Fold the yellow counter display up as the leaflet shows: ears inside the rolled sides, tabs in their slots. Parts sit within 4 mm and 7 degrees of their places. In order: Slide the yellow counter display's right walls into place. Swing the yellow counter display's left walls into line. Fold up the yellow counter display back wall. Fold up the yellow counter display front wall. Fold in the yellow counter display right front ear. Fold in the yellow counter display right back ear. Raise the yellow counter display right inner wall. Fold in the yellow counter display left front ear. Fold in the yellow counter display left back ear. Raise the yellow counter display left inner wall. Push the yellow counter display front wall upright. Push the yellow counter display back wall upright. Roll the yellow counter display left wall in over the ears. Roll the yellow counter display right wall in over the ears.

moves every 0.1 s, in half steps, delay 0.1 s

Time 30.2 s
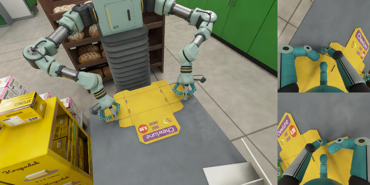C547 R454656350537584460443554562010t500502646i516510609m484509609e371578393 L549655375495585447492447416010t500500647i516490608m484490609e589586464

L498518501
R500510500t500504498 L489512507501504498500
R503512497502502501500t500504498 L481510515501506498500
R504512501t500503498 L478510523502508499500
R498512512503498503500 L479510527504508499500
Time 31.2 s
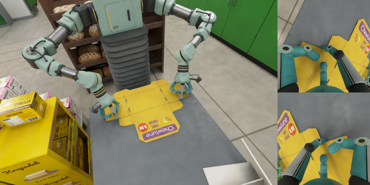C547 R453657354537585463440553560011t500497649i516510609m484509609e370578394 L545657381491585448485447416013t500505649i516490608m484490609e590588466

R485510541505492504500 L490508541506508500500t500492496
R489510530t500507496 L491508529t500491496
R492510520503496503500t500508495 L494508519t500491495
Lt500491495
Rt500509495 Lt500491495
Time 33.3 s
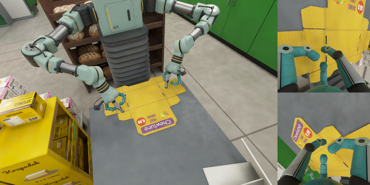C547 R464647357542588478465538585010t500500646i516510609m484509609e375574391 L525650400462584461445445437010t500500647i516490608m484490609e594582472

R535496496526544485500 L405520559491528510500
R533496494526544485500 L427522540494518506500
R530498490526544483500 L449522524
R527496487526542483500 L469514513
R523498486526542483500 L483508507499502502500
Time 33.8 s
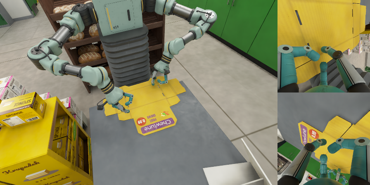C547 R471646356545587480496525597010t500500646i516510609m484509609e379578390 L507653410450579464438439451010t500500647i516490608m484490609e592589471

R522496482526542483500
R520496481528542484500e522516496
R517496478528542484500 L499498502
R514496475528542484500
R512498474530540484500
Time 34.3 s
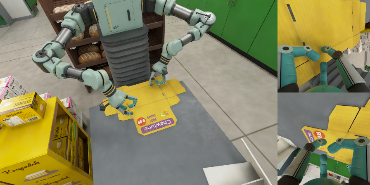C547 R475646352549585483525505597010t500500646i516510609m484509609e383582389 L505655411449579465438438452010t500500647i516490608m484490609e591590470

R511498472530540484500
R507498471530540484500
R506498468530540484500
R504500468532540485500
R504498468532538485500
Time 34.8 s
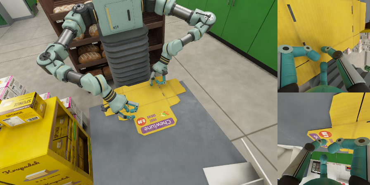C547 R478646346553583486550483585010t500500646i516510609m484509609e385585390 L505655411449579465438438452010t500500647i516490608m484490609e591590470

R502500467532538485500
R502500467534538485500
R500502466534538485500
R500502466534538485500
R497506468533538487500
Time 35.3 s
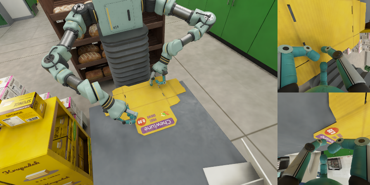C547 R479647339558581490566460564010t500500646i516510609m484509609e389589389 L505655411450579465438438452010t500500647i516490608m484490609e591590470

R497506468535538488500
R493510469535536488500
R489512467535536488500
R489522469535536488500
R488530471535534488500
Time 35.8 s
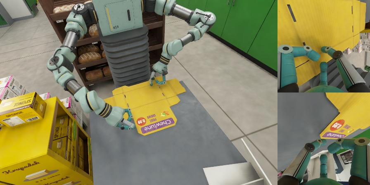C547 R478649333563577494574442534010t500500646i516510609m484509609e395592389 L505655411450579465438438452010t500500647i516490608m484490609e591590470

R491536481528526490500
R495534488519518493500
R499524498
hold
hold
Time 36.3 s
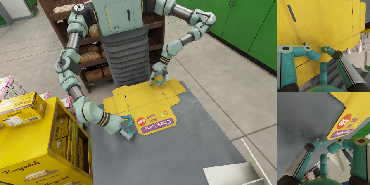C547 R477655328567575496574434511010t500500646i516510609m484509609e401595390 L505655411449579465438438452010t500500647i516490608m484490609e591590470

hold
R499496502500500500500
hold
hold
R499496504
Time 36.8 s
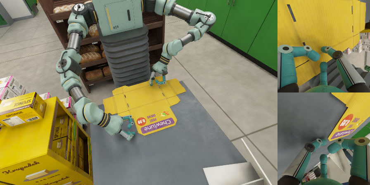C547 R477656328567574496574434510010t500500646i516510609m484509609e402596390 L505655411449579465438438452010t500500647i516490608m484490609e591590470

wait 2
L499500504
L498504506
L498506506
L498508508
L496508507
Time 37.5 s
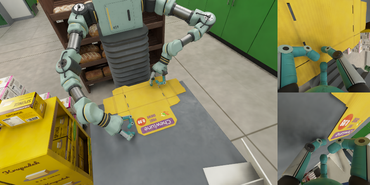C547 R477656328567574496574434510010t500500646i516510609m484509609e402596390 L505655411449579464438438452010t500500647i516490608m484490609e591591471

L496508507
L496506507
L496508507
hold
hold
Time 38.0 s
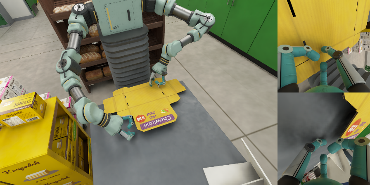C547 R477656328567574496574434510010t500500646i516510609m484509609e402596390 L505657412449579464438438452010t500500647i516490608m484490609e591592471

hold
hold
R500484506
R502472507
R501462509500498500500 Lt500500499
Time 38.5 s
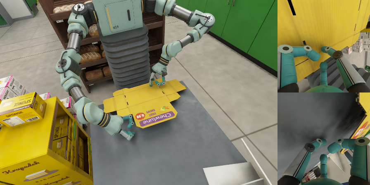C547 R477655328567574496574434510010t500500646i516510609m484509609e402596390 L505657412449579464438438452010t500500647i516490608m484490609e591592471

R505460512
R513468512
R525480514
R533490514 Lt500499500
R539494516
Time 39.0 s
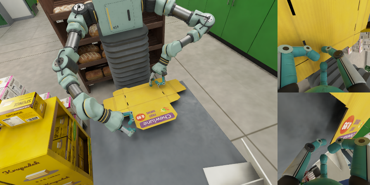C547 R479650330567574497574434510010t500500646i516510609m484509609e400593389 L505657412449579464438438452010t500501646i516490608m484490609e591592471

R539496516 Lt500498500
R539496516 L499496502
R529496513 L501484498
L504472489
L511464464500498500500
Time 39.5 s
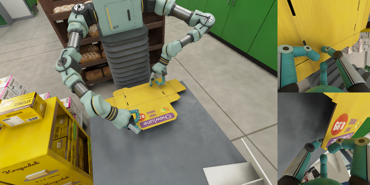C547 R487649332567575497574434510010t500500646i516510609m484509609e404593389 L505657412449579465438438452010t500499647i516490608m484490609e591592471

L516466442498496499500t500501500
L518482434498492501500e492484472
L516498440494484505500e491502483
L510512459492478506500
L507518477489476507500
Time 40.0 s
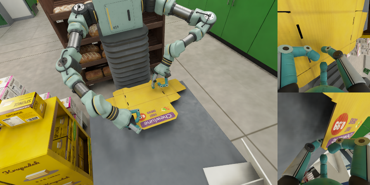C547 R487649332567574497574434510009t500500646i516510609m484509609e404593389 L508653402451578461441437450009t500500647i516490608m484490609e590589468

L503518490492482506500
L501518498
L500516500
L500520500
L500524500
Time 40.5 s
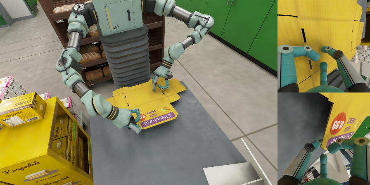C547 R487649333567574497574434511010t500500647i516510609m484509609e404593389 L509656400452574453448433447010t500500646i516490608m484490609e590594470

L500526500
R499492504
R497480510 L499522502t500499500
R492452520t500502499
R487424534t500503499 Lt500498500
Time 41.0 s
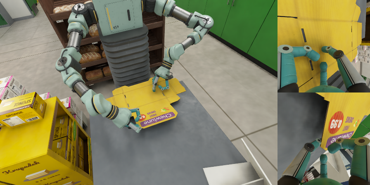C547 R487648333567574497574434510010t500498647i516510609m484509609e404593389 L509657399451573452448432448010t500501647i516490608m484490609e590595471

R482404551 Lt500497500
R479394569
R474398586 Lt500497500
R469406601t500503498 Lt500497500
R465422615
